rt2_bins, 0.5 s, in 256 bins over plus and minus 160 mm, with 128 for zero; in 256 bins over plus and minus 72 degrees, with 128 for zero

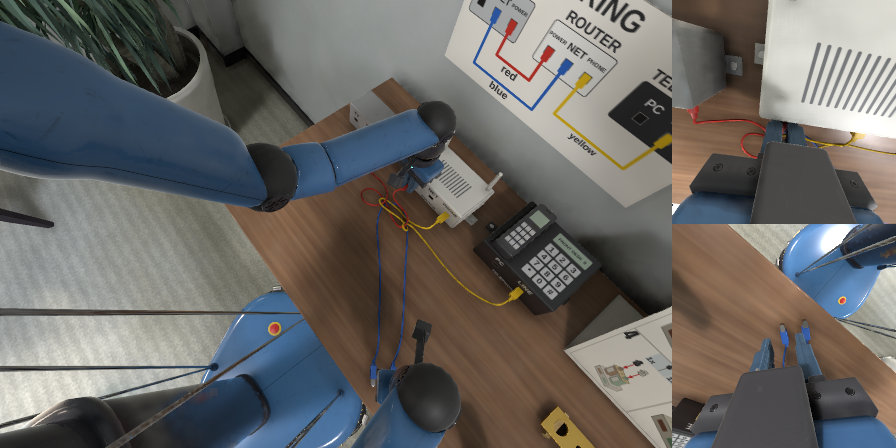R 265 -169 71, 0 0 -100, -76 65 0, 33. L 571 140 44, 1 0 -100, 1 -100 0, 11. Base. Camera 199 -70 754, 22 30 -93, 81 -59 0

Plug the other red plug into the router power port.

0 128 128 128 128 128 128 166 128 128 127 128 130 128 255 128 128 128
